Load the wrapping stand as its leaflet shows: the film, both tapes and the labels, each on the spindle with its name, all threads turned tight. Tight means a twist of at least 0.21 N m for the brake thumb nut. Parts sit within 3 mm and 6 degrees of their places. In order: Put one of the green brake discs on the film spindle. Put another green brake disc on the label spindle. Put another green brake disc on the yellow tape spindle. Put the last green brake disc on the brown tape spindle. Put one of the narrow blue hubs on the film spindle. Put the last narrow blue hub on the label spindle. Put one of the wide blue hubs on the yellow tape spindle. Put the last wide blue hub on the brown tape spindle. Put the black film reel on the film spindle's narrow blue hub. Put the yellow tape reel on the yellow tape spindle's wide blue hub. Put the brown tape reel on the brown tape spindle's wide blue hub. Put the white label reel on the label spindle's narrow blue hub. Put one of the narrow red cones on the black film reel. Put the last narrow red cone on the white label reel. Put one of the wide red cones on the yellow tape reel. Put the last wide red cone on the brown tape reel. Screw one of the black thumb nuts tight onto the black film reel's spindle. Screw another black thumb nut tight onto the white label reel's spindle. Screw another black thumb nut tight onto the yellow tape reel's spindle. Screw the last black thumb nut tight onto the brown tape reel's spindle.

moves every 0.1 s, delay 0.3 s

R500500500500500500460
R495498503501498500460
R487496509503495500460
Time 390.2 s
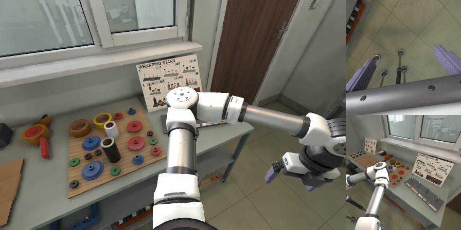C542 R591623304499600500598501480110e508569337

R476497517505491499500
R465501525507488499500
R458505530508485499467
R454508532509484500500
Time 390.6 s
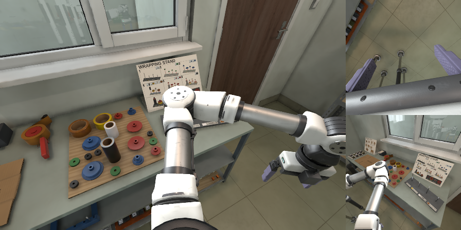C542 R586622307500600504599501486097e502568337

R453509533509484501500
R453510533509484501500
R453510533509483501500
R452511533509483502500e459499484
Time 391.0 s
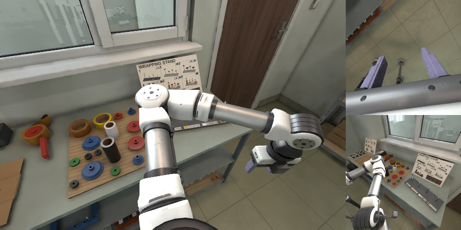C542 R569625320498599515600501508064e482566334

R452511533509483503500e464501484
R452512532509484503500
R452511532509484504500
R452511533509483504500
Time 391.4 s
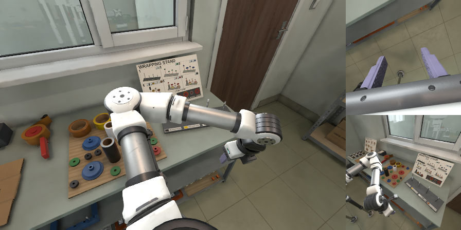C542 R549629333491596526595500531064e465565328

R452511533508483505500
R452512532508483505500
R452511532508484506500
R452511532508483506500e485502489
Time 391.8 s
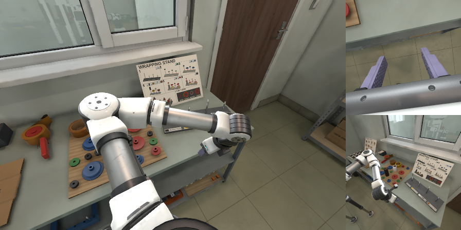C542 R530634346479592534586500552064e453564321

R452511532507483506500e488503491
R452511531506483506500e491504493
R453509531506484507500e493502495
R453509530506484507500
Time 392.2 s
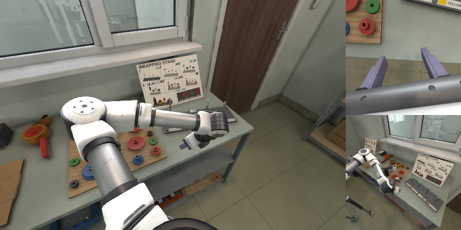C542 R511638358464586537571500570064e447564316

R459508527505486506500
R467506521504489505500
R480503513502493504500
R491501506501497502500
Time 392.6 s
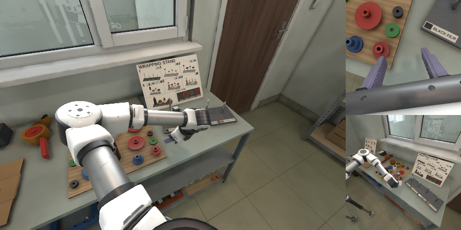C542 R492642370449579533555500584064e445565314

hold
hold
R499500500
R491503502
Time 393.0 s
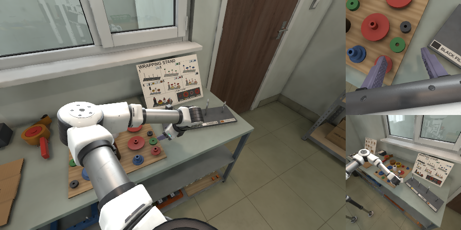C542 R487643373444577531549500587064e445566315

R482507504
R476511505
R476513505
R478516505
R480519504e491512493
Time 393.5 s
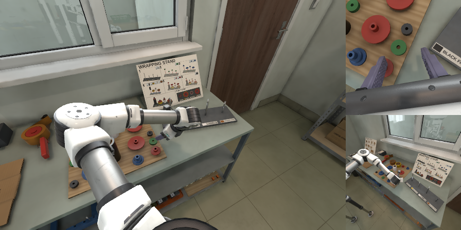C542 R482645374444577532549500587064e443566312

R485523503
R491525502
R496523502
R499520501
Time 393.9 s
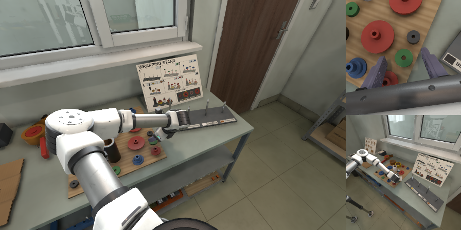C542 R474651376444577531549500587064e439570310

R500512500
hold
hold
R500500500501500500495
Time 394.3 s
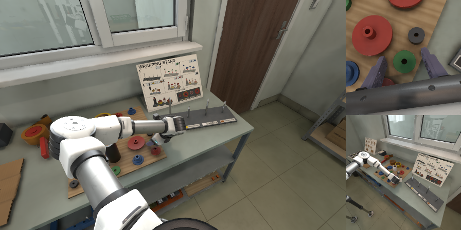C542 R472660377444577531549500587064e440574311

R500500500
R500500500500500500500
hold
hold
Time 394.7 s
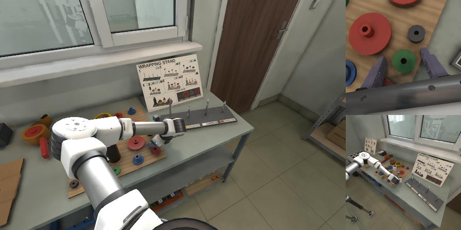C542 R472661377444576532549499587064e440574310

R500500500500500500495
hold
R500500500500500500495
hold
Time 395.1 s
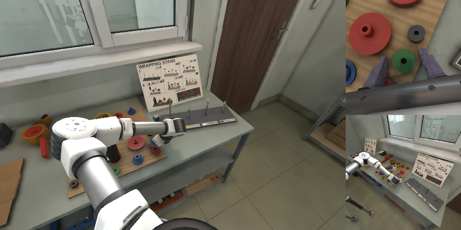C542 R472661377444577532549500587054e440574311

R500500500500500500495
hold
R500500500500500500495
hold
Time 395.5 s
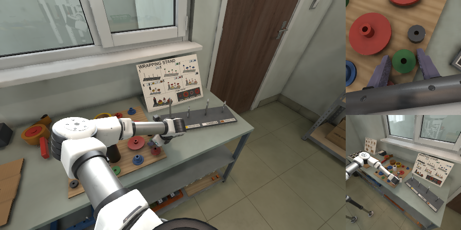C542 R472661377444577532549500587044e440574311

R500500500500500500495
hold
R500500500500500500495
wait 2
R501489500
R502478501500502500500
R505469505500508500500
R509467509500513500500
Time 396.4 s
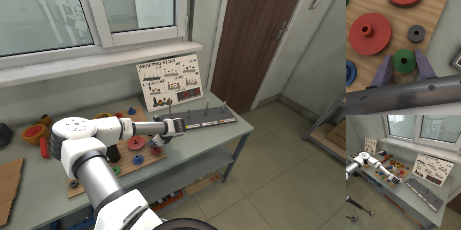C542 R472661376444577532549500587042e440573310

R511464511500517500500
R512462511500518500500e494475487
R512460511500519500500e493476485
R511460511501519500500
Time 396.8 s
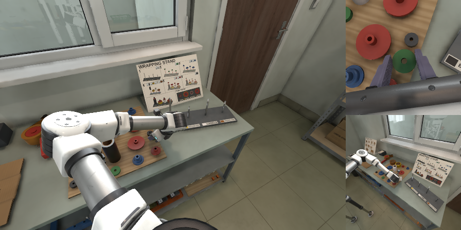C542 R475648379449577538560500580042e438564307

R511460510501519500500
R511461510500518500500
R512460510500519500500e492492484
R513461511500519500500e489500484
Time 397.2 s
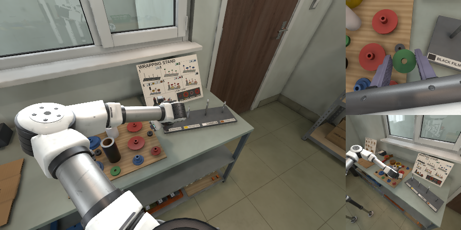C542 R479633383460577551578500562042e436554301

R513462512501519500500e492498487
R514465513501517500500e498490491
R514475512500514500500e500492496
R512487511500511500500
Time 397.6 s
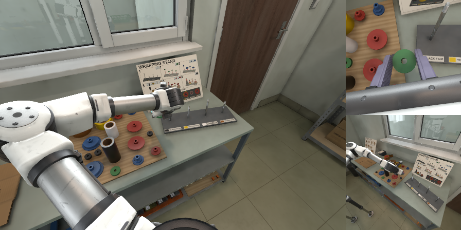C542 R484617388475577559592500540042e433551295

R508495508
hold
hold
R500500500500500500500
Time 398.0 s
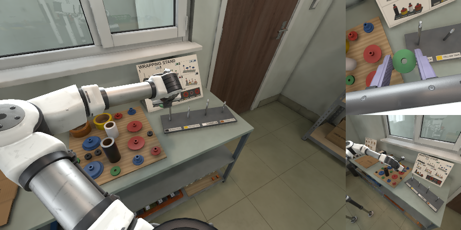C542 R489609392486577563598500522042e433549294

hold
R501497504
R502492511e504503507
R505491521e506516517
R508496532e511520525
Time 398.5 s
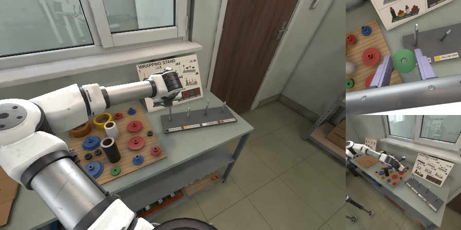C542 R490608393486577563598500522042e433549295

R509505539e517518530
R509514540
R508518535
R506517527501499500500
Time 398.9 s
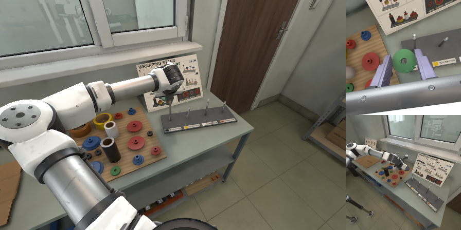C542 R492606403486577562598500522042e438555303

R504512517
hold
hold
R500500500
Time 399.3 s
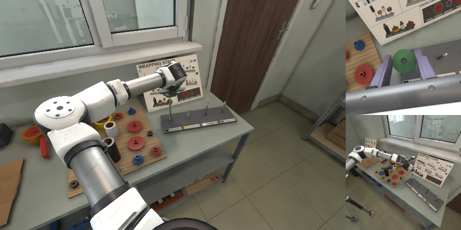C542 R495613415486577563597500523042e444560312

hold
R500499500
R500493502
R500488503
R501490503
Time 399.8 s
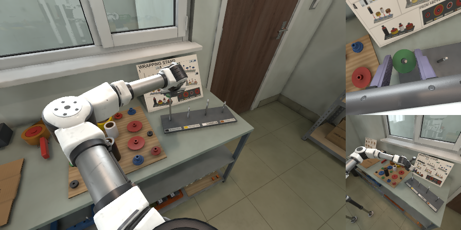C542 R495613416485576563597500523042e444560312

hold
hold
hold
R499508500
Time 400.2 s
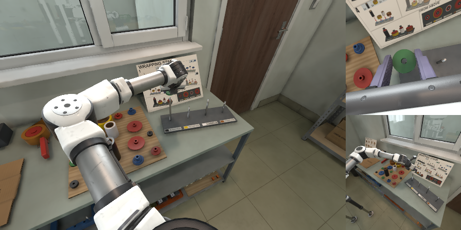C542 R495610417485576563597500523042e445558312

R499516499499500500500
R499520499
R500519500
R500517500
R500517500
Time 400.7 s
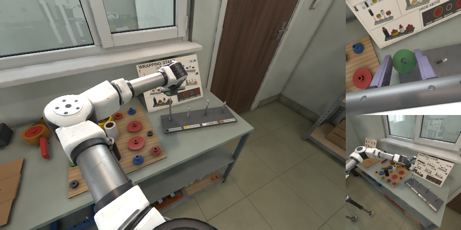C542 R495614417485577562597500523042e444561313

R500518500
R500521500
R500528500
R499535501
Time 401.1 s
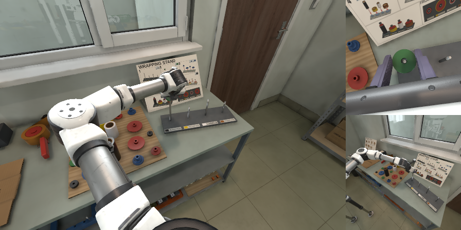C542 R495621417485577562597500523042e444564313

R499540501500500500505
R499541500500500500505
R499542500500500500505e501527503
R499542500
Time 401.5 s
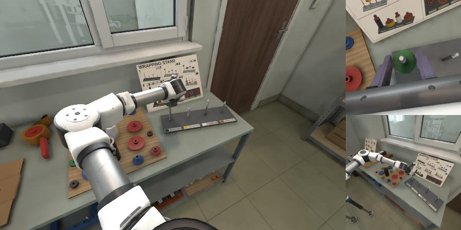C542 R495633417486577562597500523040e445570315

R499540500
R499537500
R499530500
R499521500500500500521
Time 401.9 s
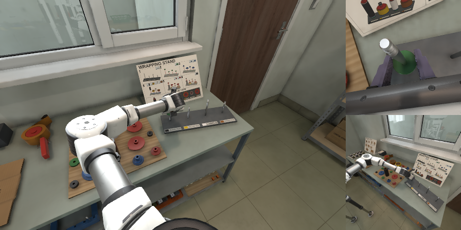C542 R495650417486577562597500522040e445581316

R499510500
hold
hold
hold
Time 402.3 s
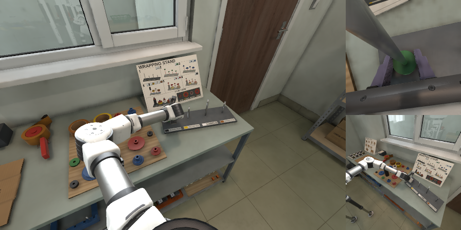C542 R495660417486577562598500522040e446586317

R500500500
hold
hold
R502493490
R504486480500500500503
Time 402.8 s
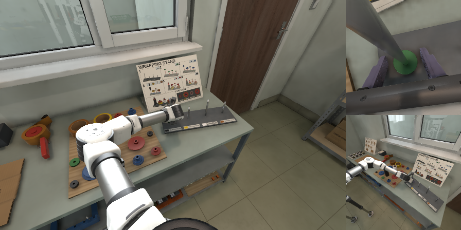C542 R495661417486577562597500522061e446586317

R503482474500499500500
R500484473500497500500
R490487469500494500500
R481491463500491500500e480494480
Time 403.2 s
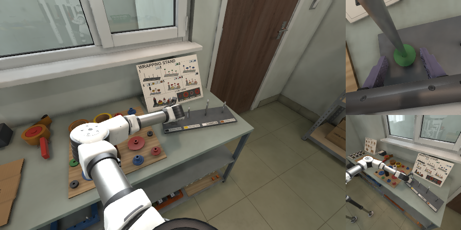C542 R496656411485577562597500523061e443583314

R472493458500488500500e477495475
R469494456500487500500e477497473
R466493455499486501500e477495471
R465496454499486500500e479496469
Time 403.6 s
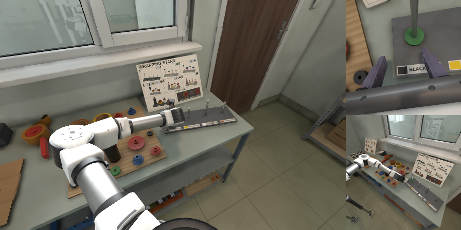C542 R490651396479577561594500534064e435579306

R465496454499486500500e479495467
R464497454500486500500
R463497455500485501500
R462498455499485500500
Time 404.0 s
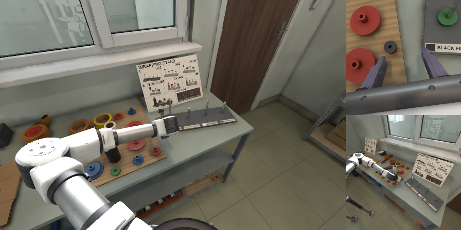C542 R476648378468577555586500550064e426577293

R462500456499486500500
R462500456499486500500e485497459
R462501456500486501500
R462502456500485500500
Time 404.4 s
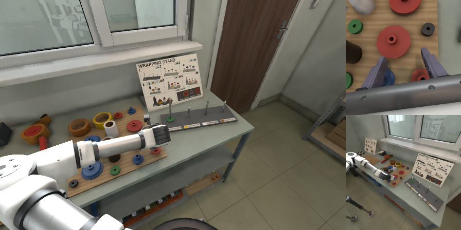C542 R462647360458577548575500566064e419573278

R462505457500486500500
R464505460499487500500e494498458
R470505467499489501500
R478504475500491500500
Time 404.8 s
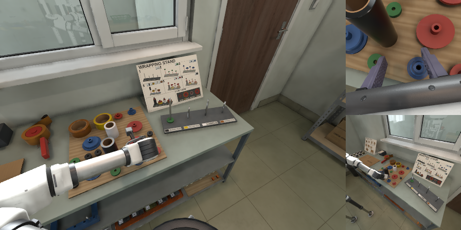C542 R447649343449577539561500580064e415573261

R488502487500495500500
R495501495
hold
hold
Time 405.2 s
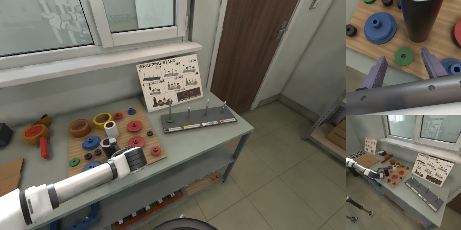C542 R438650332445577532550500586064e414573250

R496506504
R492513508
R491519508
R494521505
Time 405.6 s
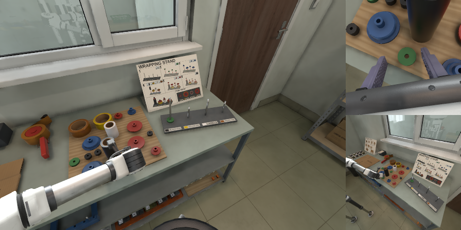C542 R437650333444577532550500586064e414573250

R498520502
R500516501
R500509500
hold
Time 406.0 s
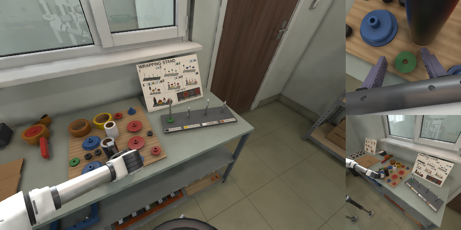C542 R434658335444577532550500586064e414577252

R500500500
R500500500500500500495
hold
hold
R500500500500500500495
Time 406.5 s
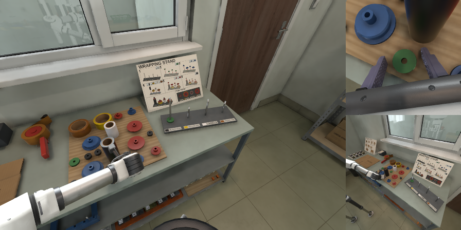C542 R434661335445577532550500586064e414579253

hold
R500500500500500500495
hold
R500500500500500500495
